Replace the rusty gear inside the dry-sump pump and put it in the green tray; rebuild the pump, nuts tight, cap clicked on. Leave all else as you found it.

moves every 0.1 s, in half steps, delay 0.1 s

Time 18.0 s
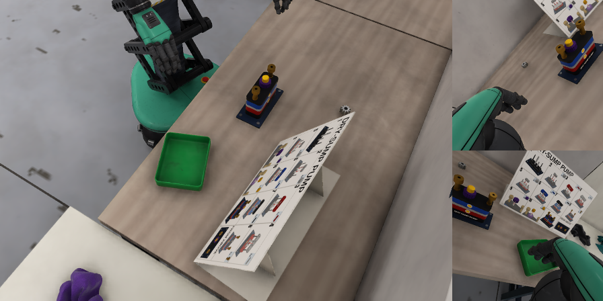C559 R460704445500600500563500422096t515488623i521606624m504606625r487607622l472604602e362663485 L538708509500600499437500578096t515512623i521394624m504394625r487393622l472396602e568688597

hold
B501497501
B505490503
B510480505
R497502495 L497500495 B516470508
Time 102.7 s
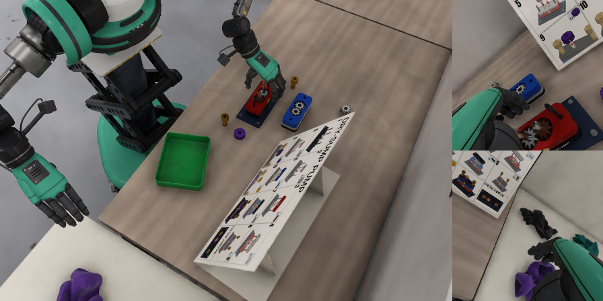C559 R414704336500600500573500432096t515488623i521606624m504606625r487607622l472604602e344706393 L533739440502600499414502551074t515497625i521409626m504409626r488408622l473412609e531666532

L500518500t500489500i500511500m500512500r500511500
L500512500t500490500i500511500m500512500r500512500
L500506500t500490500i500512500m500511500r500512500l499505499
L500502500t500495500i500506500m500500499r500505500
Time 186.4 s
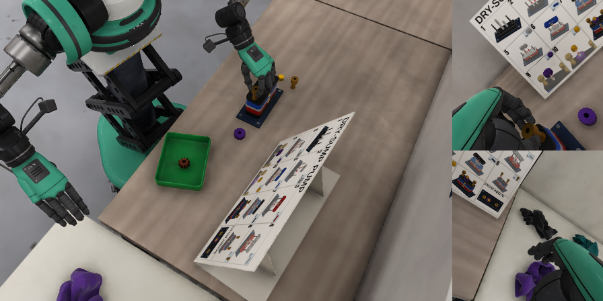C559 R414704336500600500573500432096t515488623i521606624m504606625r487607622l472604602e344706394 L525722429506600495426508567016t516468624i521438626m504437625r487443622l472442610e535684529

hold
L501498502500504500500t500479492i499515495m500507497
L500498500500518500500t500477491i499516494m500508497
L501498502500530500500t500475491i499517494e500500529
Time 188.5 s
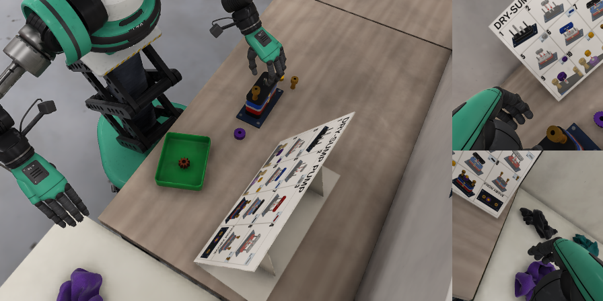C559 R414704336500600500573500432096t515488623i521606624m504606625r487607622l472604602e344706394 L534713436506600495425508566047t515484624i521422626m503422625r487423622l472422610e534683537

L578554567500486500500e489516576
L576564566500484500500e487518570
L572570563500484500500
L568574559500486500500
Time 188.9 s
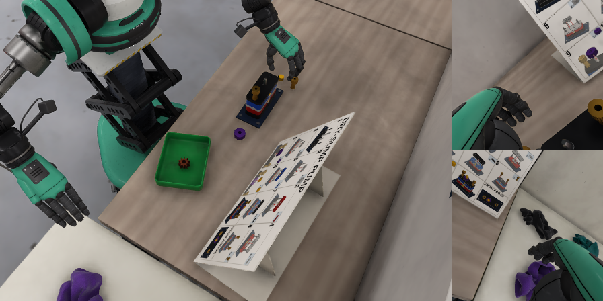C559 R414704336500600500573500432096t515488623i521606624m504606625r487607622l472604602e344706394 L549725449506600495419508558050t515486624i521421626m504421625r487421622l472418609e532687551

L564570551500486500500
L548558541500488500500
L531544527
L515524513499496498500
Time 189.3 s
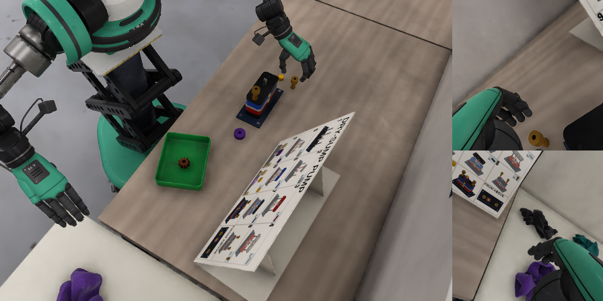C559 R414704336500600500573500432096t515488623i521606624m504606625r487607622l472604602e344706394 L560737457506600496415507552050t515486624i521421626m504421625r487421622l472418609e530690558

hold
hold
hold
hold
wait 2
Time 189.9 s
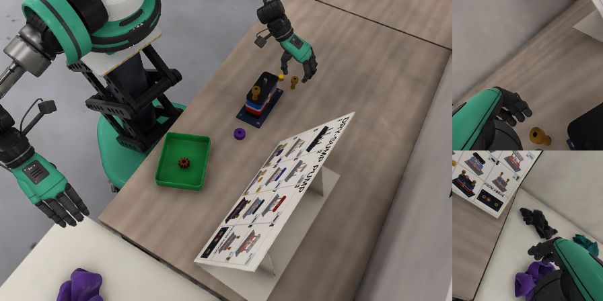C559 R414704336500600500573500432096t515488623i521606624m504606625r487607622l472604602e344706394 L560738458507600496414508551050t515486624i521421626m504421625r487421622l472418609e530691559

L498498501
hold
L500498500
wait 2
L500512500t500493500i500505500m500505500r500505500l500506500
L502522499503500501500
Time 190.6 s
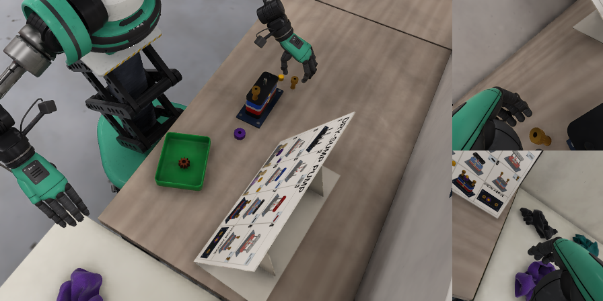C559 R414704336500600500573500432096t515488623i521606624m504606625r487607622l472604602e344706394 L560739458507600496414508551048t515485624i521422626m504422625r487422622l472419609e530691558

L502526499i500505500r500505500l500506500
L500520500t500496500i500506500m500505500r500506500l500506500
L499514503t500496500i500506500r500506500l500506500
L499508503i500506500m500504500r500506500l500506500
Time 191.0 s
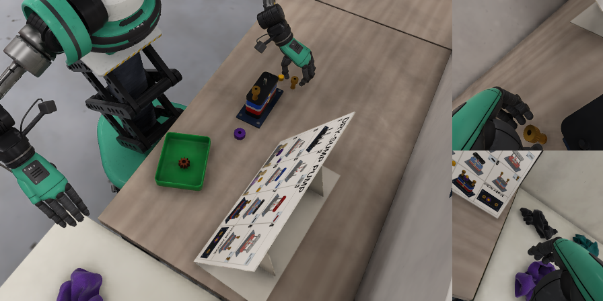C559 R414704336500600500573500432096t515488623i521606624m504606625r487607622l472604602e344706394 L561743458506600497414507551034t515478624i521429626m504429625r487430622l472428609e530692558

L500502500500502500500t500496500i500506500m500504500r500506500l500505500
Lt500496500i500506500m500504500r500506500l500505500
L500500500500500500500t500496500i500506500m500504500r500506500l500505500
Lt500495500i500506500m500505500r500506500l501505500
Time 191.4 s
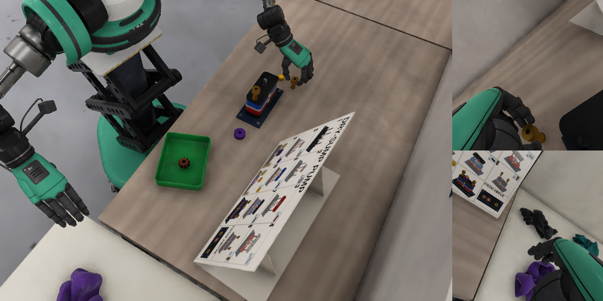C559 R414704336500600500573500432096t515488623i521606624m504606625r487607622l472604602e344706394 L561744457506600497414507551024t515473625i521436626m504433625r487437622l472434609e530692558

Lt500495500i500506500m500504500r500506500l501505500
Lt499500500i500501500m500505500r500506500l500505500
Lm500505500r500506500l500504500
Lt500497499i500502499m499500500l500504500
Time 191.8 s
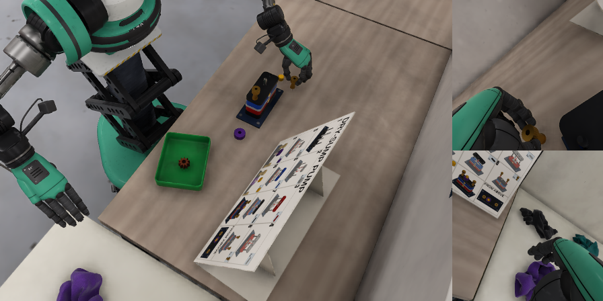C559 R414704336500600500573500432096t515488623i521606624m504606625r487607622l472604602e344706394 L561744458506600497414507551020t515473625i521438626m504438625r487444622l472440609e530692558

Lt501489497i500507498m500500499r500501500
Lt501484496i499509498m500500499
Li499509498m500503499
Li499510497
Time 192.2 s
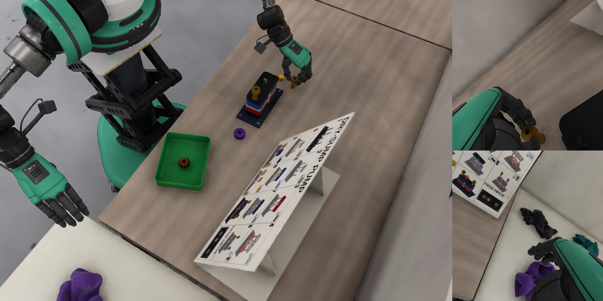C559 R414704336500600500573500432096t515488623i521606624m504606625r487607622l472604602e344706394 L561744458506600497414507551017t515470624i521439626m504436625r487445622l473443609e530692558

Lt502488497
Lt502487497
Lm501504498
Lt502486496
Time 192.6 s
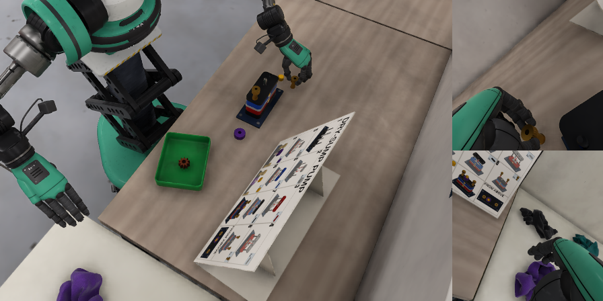C559 R414704336500600500573500432096t515488623i521606624m504606625r487607622l472604602e344706394 L561744458506600497414507551017t514470624i521439626m504437625r487445622l473443609e530692558

Li499510497
Lt502485496
L500496500
L500480500i500511496
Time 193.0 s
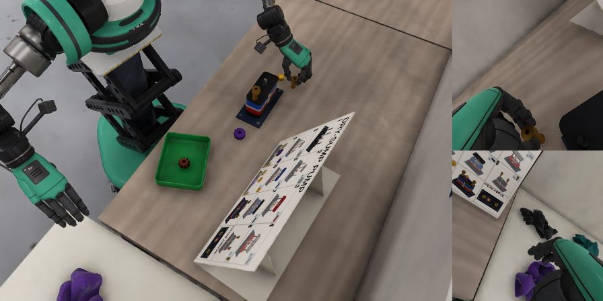C559 R414704336500600500573500432096t515488623i521606624m504606625r487607622l472604602e344706394 L561744458506600497414507551017t515470624i521439626m504437625r487445622l473443609e530692558

L497458499t502485496i500512496
L491428495t502484495e502476495
L480408492t502483495e504470489
L460400486m500505499
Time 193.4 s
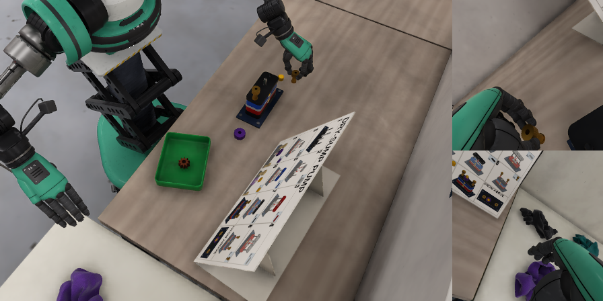C559 R414704336500600500573500432096t515488623i521606624m504606625r487607622l472604602e344706394 L559731457507600497414507551017t515470624i522440626m504437625r487445622l473443609e530688557

L440410482502500499500i498512496
L424432474t503483495m500505498
L417458470502500499500
L429486476
